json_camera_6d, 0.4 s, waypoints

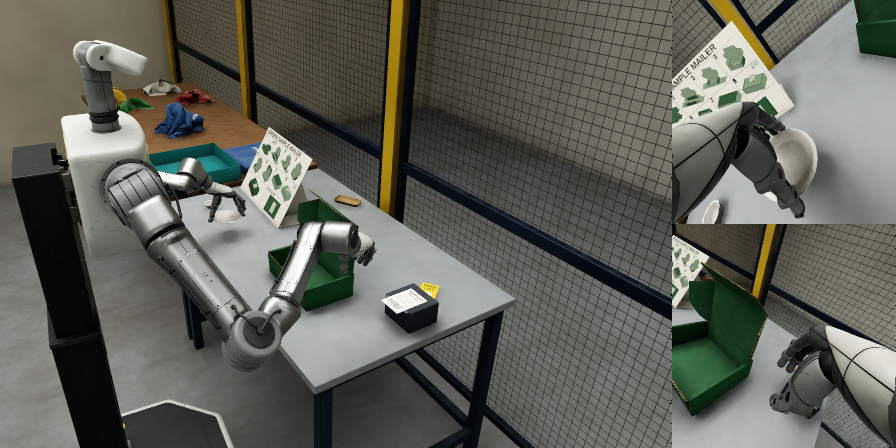R 42 110 1560, -11 69 71, 62 -51 60, 43, tips 14 21 134, 25 80 135, 6 80 135, -12 81 132. L -407 -30 2104, 2 87 50, -87 25 -42, 104, tips 9 12 132, 24 -110 136, 6 -112 135, -11 -109 131. Base. Camera 1063, 2 -88 -48
{"right": {"position": [0.042, 0.110, 1.560], "rotation": [-0.780, -0.504, 0.371, 0.616, -0.514, 0.597], "gripper": 0.043, "thumb": [0.014, 0.021, 0.134], "index": [0.025, 0.080, 0.135], "middle": [0.006, 0.080, 0.135], "ring": [-0.012, 0.081, 0.132]}, "left": {"position": [-0.407, -0.030, 2.104], "rotation": [0.488, 0.426, -0.762, -0.873, 0.253, -0.417], "gripper": 0.104, "thumb": [0.009, 0.012, 0.132], "index": [0.024, -0.110, 0.136], "middle": [0.006, -0.112, 0.135], "ring": [-0.011, -0.109, 0.131]}, "base": [0.000, 0.000, 0.000]}

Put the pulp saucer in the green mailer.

{"right": {"position": [0.043, 0.111, 1.561], "rotation": [-0.780, -0.504, 0.371, 0.616, -0.514, 0.597], "gripper": 0.043, "thumb": [0.013, 0.022, 0.134], "index": [0.025, 0.080, 0.135], "middle": [0.006, 0.080, 0.135], "ring": [-0.012, 0.081, 0.131]}, "left": {"position": [-0.347, -0.003, 2.028], "rotation": [0.417, 0.435, -0.798, -0.909, 0.216, -0.357], "gripper": 0.091, "thumb": [0.009, 0.007, 0.133], "index": [0.025, -0.112, 0.135], "middle": [0.006, -0.112, 0.135], "ring": [-0.011, -0.108, 0.131]}, "base": [0.000, 0.000, 0.000]}
